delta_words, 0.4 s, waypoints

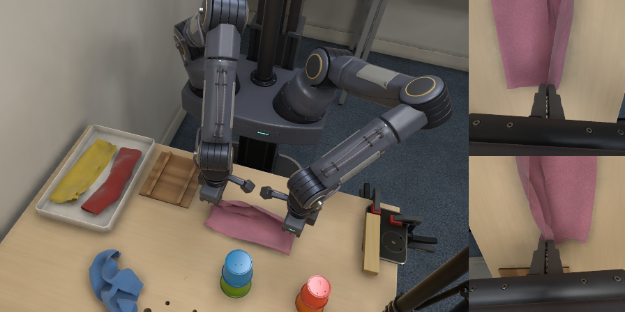R 7 933 635, 4 99 15, -35 16 -92, 2. L 211 939 558, 5 99 16, 39 -17 91, 2. Base. Camera 988, 4 76 64, 100 -6 0

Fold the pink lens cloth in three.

R left 8 down 10 near 18 tipaway 5 tipright 2 open 1 L left 7 down 10 near 16 tipaway 5 tipright 2 open 1 B500500500
